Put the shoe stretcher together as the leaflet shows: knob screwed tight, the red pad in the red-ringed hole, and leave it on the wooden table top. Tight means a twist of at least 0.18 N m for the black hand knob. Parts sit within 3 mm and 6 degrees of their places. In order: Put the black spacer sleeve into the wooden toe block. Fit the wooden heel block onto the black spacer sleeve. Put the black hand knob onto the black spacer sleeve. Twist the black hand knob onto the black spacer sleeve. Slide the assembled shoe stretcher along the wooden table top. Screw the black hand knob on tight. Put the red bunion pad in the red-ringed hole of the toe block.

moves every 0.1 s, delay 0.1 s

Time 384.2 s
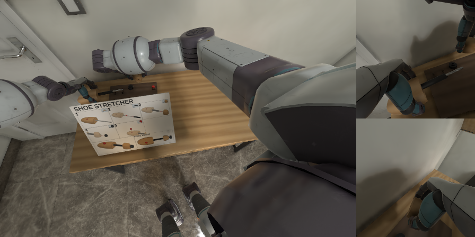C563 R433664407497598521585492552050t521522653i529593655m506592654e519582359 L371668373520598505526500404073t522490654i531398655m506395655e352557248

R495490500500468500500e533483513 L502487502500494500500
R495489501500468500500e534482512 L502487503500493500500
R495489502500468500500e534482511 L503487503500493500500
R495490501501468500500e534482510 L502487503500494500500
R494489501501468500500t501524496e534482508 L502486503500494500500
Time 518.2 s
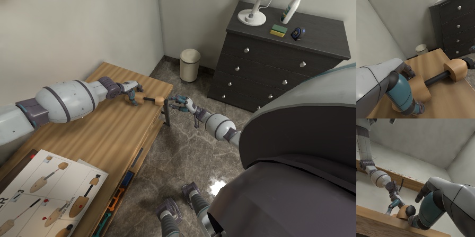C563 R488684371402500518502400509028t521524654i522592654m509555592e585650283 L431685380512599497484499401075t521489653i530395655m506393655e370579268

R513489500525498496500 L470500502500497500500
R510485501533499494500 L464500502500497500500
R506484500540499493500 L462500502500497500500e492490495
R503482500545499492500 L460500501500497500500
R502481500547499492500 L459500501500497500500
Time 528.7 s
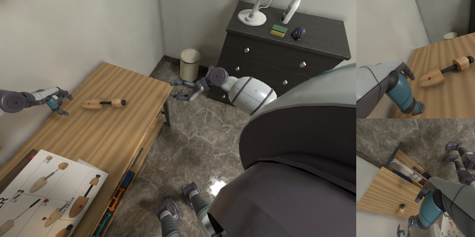C563 R492654371401499516494595468028t521525654i522592654m509555592e628622290 L345661346508600500514499401047t522486653i522391655m509446593e342554220

L468496452499494502500t500491500i500511500e495493455
L469498450499494502500t500492500i500511500e496494454
L469497450499494502500t500498500i501510500e498493455
L470500450499494502500t500498500i500505500e500495457
L471499454499494502500t500497500i500504500e502495459
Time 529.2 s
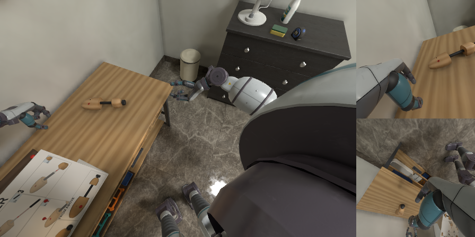C563 R492654371401499516494595468028t521525654i522592654m509555592e628622290 L329659321504600500524499403027t522474654i522408655m509446593e340550196

L473502455499494502500t500496499i500505499m500500499e503496463
L475505456499495502500t501487497i502515497m500500497
L476505457499495502500t500499500i500502500m500499500
L478507460499495501500i499496501m500500501
L480509464500496501500
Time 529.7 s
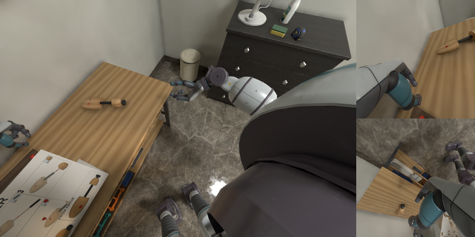C563 R492654371401499516494595468028t521525654i522592654m509555592e628622290 L315660298501600499534499406012t522466652i523420653m509446591e341548177

L485513472500497501500
L489515480499497501500t500501500i500499500
L494518490
L497520496
L500520499
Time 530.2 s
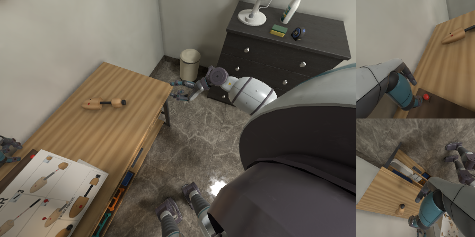C563 R492654371401499516494595468028t521525654i522592654m509555592e628622290 L308667285500600498539499408021t521471653i522413655m509446593e343550170

L500517500e499503508
L500512500e499502507
L500508500e499501505
hold
hold
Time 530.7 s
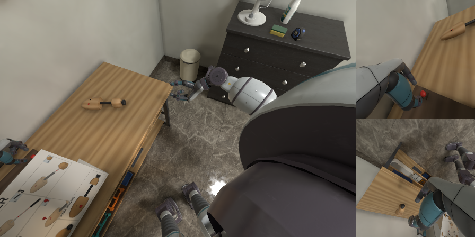C563 R492654371401499516494595468028t521525654i522592654m509555592e628622290 L308674284499600498539498408021t521471653i522413655m509446593e342552173

hold
hold
L501504500
L502507500
L503512499501501500500
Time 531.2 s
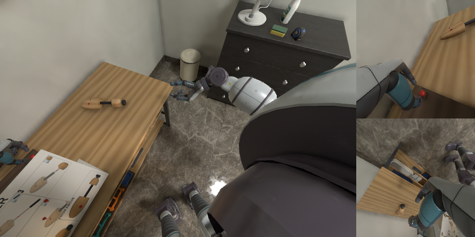C563 R492654371401499516494595468028t521525654i522592654m509555592e628622290 L308675284499600498539499408021t521471653i522413655m509446593e342552174

L503514499
L503513499
L502510500t500498500i500502500
L501507500t500495500i500505500
L500505500t500491500i501508500
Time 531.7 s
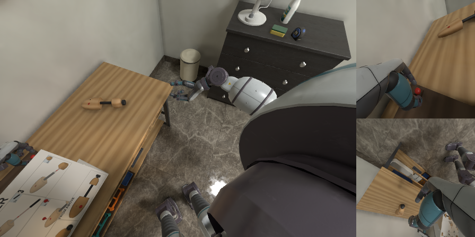C563 R492654371401499516494595468028t521525654i522592654m509555592e628622290 L309681284499600499538499408021t521471653i522413655m509446593e342555175

Lt500490500i501507500
Lt500498499i500503499
Lt500496498i500504498m500500497
Lt500493498i501506498m500500496
Li501506499
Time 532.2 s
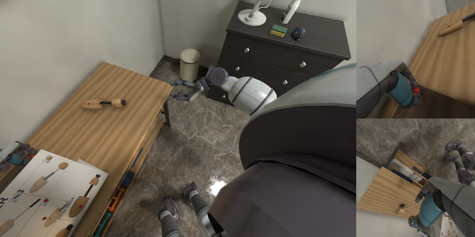C563 R492654371401499516494595468028t521525654i522592654m509555592e628622290 L309682284499600499539499408010t522464652i523421654m509446591e342555176

Lm500500497
Li500504500m500500497
Lt501495499i501505499m500500497
Lt501494499i501506499m500500497
Lt501493498i501507498m500500497
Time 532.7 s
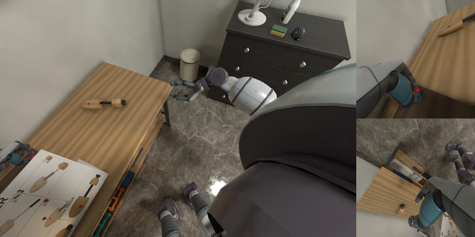C563 R492654371401499516494595468028t521525654i522592654m509555592e628622290 L309682284499600499539500408005t521461652i524424654m509446586e342555176

L500501499t501492498i501508498m500499497
L500499499t501491498i501509498m500499497
hold
Lt501489498i501511497m500500498
Lt502488497i502512496m500500498
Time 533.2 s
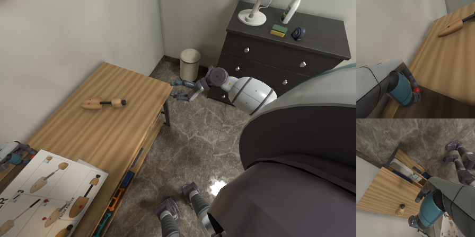C563 R492654371401499516494595468028t521525654i522592654m509555592e628622290 L309681284499600499539499408005t521460652i524425654m509445582e342555175

hold
hold
L500498500
L500494500t501487496m500500498
L501488501
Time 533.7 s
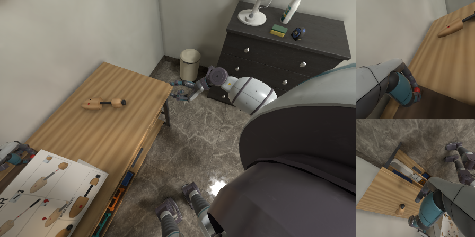C563 R492654371401499516494595468028t521525654i522592654m509555592e628622290 L309681284499600499539499408004t521460653i524425654m509445580e342555175

L502483503
L504476507
L507471511
L511469519e499490501
L515471527e497492510
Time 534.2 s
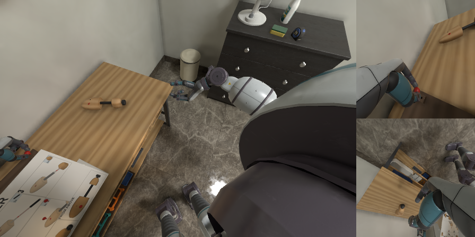C563 R492654371401499516494595468028t521525654i522592654m509555592e628622290 L312670287499600499539500408004t521459653i524425654m509445578e343552172

L520476536
L523483542499499500500
L526487549
L528493550500499500500
L530497551500499500500e497506543
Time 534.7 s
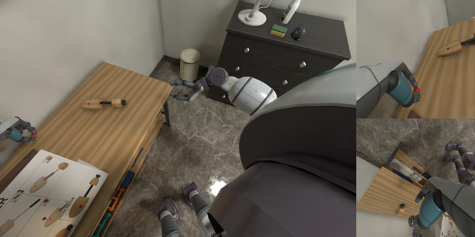C563 R492654371401499516494595468028t521525654i522592654m509555592e628622290 L322660308499600499539499408004t521459653i524425654m509445578e341551182

L530499551500499500500e499506546
L531501551500499500500e501508547
L532503550500499500500e503511547
L532504549e504511547
L531503548501499501500e506511546
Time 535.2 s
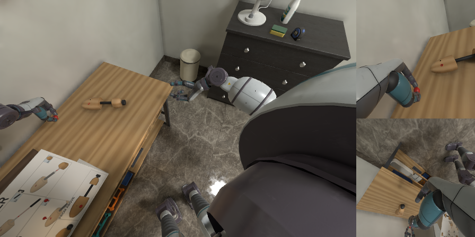C563 R491654371401499516494595468028t521525654i522592654m509555592e628622290 L338660334500600498541498409004t521459653i524425654m509445578e340555205

L531504545e508511544
L531505543501499500500e510511543
L530506540500499500500e512511541
L527507537500499500500e513511538
L523509530e512511531
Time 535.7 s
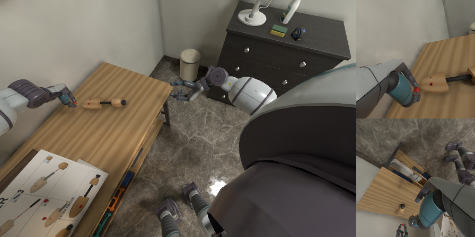C563 R491654371401499516494595468028t521525654i522592654m509555592e628622290 L353663356499600498543498410004t521459653i524425654m509445578e345560228

L517514521t503488497i502513496e510511524
L510516512
L504515506
L500512501501499500500
L501510500
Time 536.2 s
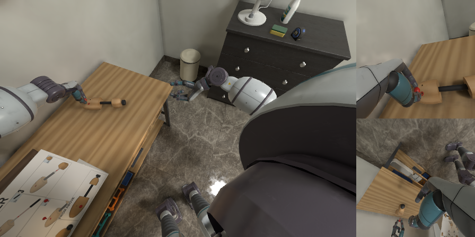C563 R491654371401499516494595468028t521525654i522592654m509555592e628622290 L359670364499600498543499410004t522460653i524425654m509445578e349565239

L500504500
hold
hold
hold
L500502500501500501500
L500504501503500502500
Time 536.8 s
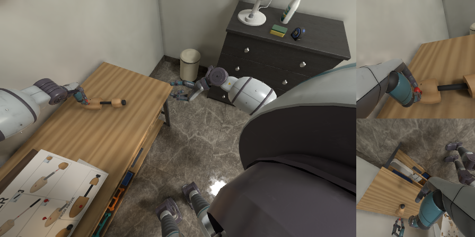C563 R491654371401499516494595468028t521525654i522592654m509555592e628622290 L359671364499600499544499410004t522460653i524425654m509445578e350567239

L501505501504500503500
L500504500504500503500
L500502500
hold
hold
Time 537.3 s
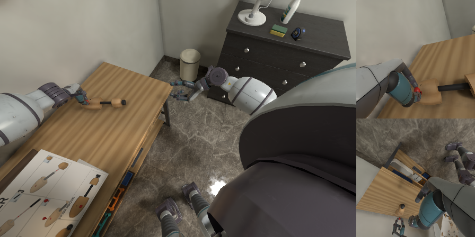C563 R492654371401499516494595468028t521525654i522592654m509555592e628622290 L359673365495600504543506410004t522460653i524425654m509445578e350570237

hold
L500501500
L500502500
L500504500
L500505500t501487496
L500506500
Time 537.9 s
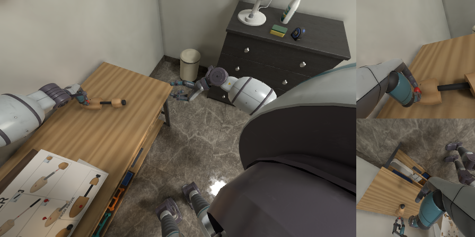C563 R491654371401499516494595468028t521525654i522592654m509555592e628622290 L359674365495600504543506410004t522460653i524425654m509445578e350571238

L500506500
L500506500e501500503
L500505500
hold
L500502500
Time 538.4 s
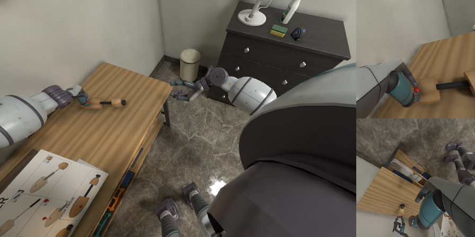C563 R491654371401499516494595468028t521525654i522592654m509555592e628622290 L359677365495600504543506410004t522460653i524425654m509445578e351572238

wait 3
L500502500
L500503500
hold
hold
L500500500
hold
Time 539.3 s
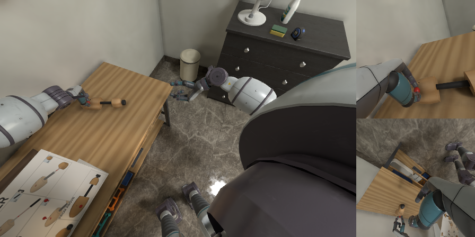C563 R491654371401499516494595468028t521525654i522592654m509555592e628622291 L359677365495600504543506410004t521460653i524425654m509445578e351572239

hold
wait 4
L500500500
Lt501491498i501509498
L500502500t500498499i500503499
L500503500t500501500i500500499
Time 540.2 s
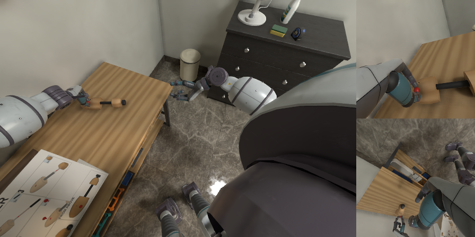C563 R492654371401499516494595468028t521525654i522592654m509555592e628622290 L359677365495600504543506410004t521460653i524425654m509445578e351572238

Li500499500
Lt501500500i500499500
Lt500501500i500498501
Lt500503500i499496500
Lt500508500i499490501m500500502
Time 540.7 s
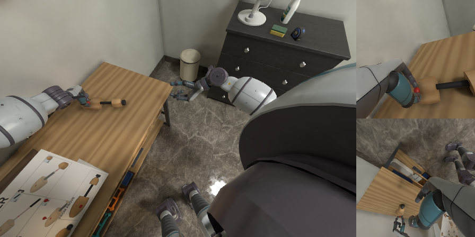C563 R491654371401499516494595468028t521525654i522592654m509555592e628622291 L359677365495600504543506410008t521462653i524424654m509445578e351572239

Lt500511500i498484501m500501509
Lt500508500i498483500m500500507
Lm500500507
Li500499500m499500507
Li500504500
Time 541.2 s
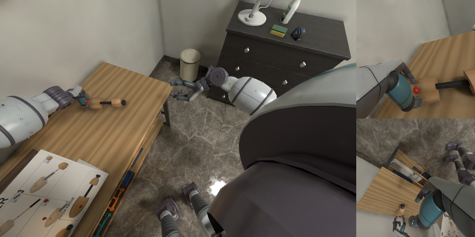C563 R492654371401499516494595468028t521525654i522592654m509555592e628622290 L359678365495600504543506410027t521473653i522406654m509445586e351573238

Li500505500m500500504
Li500503500
hold
hold
L500498500
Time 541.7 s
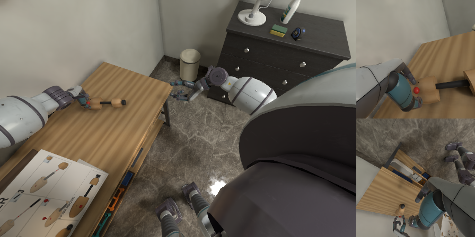C563 R492654371401499516494595468028t521525654i522592654m509555592e628622290 L359678365495600504543506410025t521473653i522410654m509446592e351572238

L500494500
L499487500
L499480500
L498474502
L497469504e495481500
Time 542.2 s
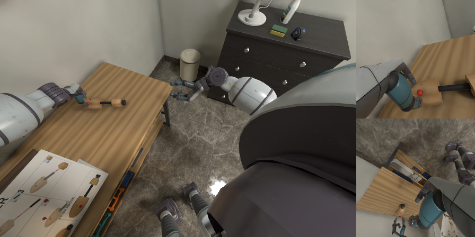C563 R492654371401499516494595468028t521525654i522592654m509555592e628622290 L359671365495600504543506410025t521473653i522410654m509445592e350570237

L492464510e496478503
L489461515e497477506
L487461518e499478508
L486462517e499479509
L488468514
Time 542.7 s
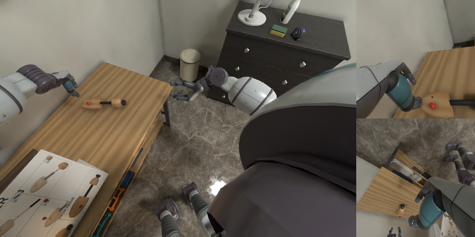C563 R491654371401499516494595468028t521525654i522592654m509555592e628622290 L354653371495600504543506410025t521473653i522410654m509446592e348560239

L492480509
L496491505
hold
hold
hold
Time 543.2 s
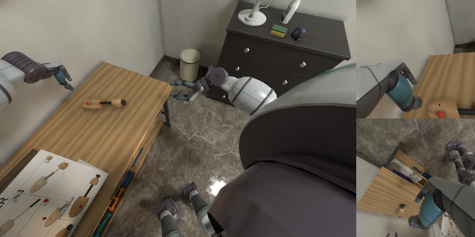C563 R492654371401499516494595468028t521525654i522592654m509555592e628622290 L351645375496600504544505410025t521473653i522410654m509445592e348555241

L500499500
hold
hold
hold
hold
hold
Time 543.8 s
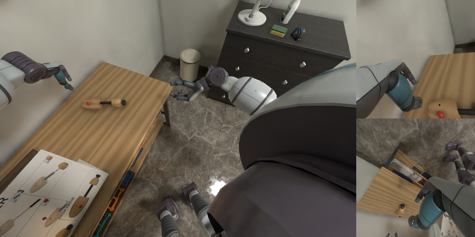C563 R492654371401499516494595468028t521525654i522592654m509555592e628622290 L351645375496600504544506410025t521473653i522410654m509445592e348555241

hold
hold
hold
hold
hold
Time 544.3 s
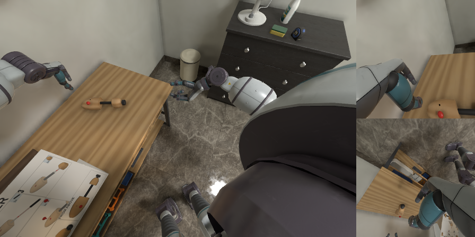C563 R492654371401499516494595468028t521525654i522592654m509555592e628622290 L351645375496600504544506410025t521473653i522410654m509445592e348555241

done
